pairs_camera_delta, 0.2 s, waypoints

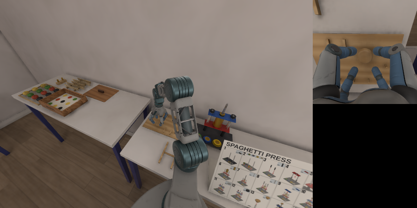R 17 129 924, 1 77 64, -34 -60 72, 62, tips 0 -40 158, 41 0 157, 0 40 158, -40 0 158. Base. Camera 759, 0 -77 -64

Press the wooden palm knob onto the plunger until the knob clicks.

position x=+0 y=+0 z=+0 rotation rx=+0.0 ry=-0.1 rz=+0.0 grip=-1 index index_x=-1 index_y=+0 index_z=+1 middle middle_x=+0 middle_y=+0 middle_z=+0 ring ring_x=+0 ring_y=+0 ring_z=+0 | base forward=+0 left=+0 turn_left=+0.0
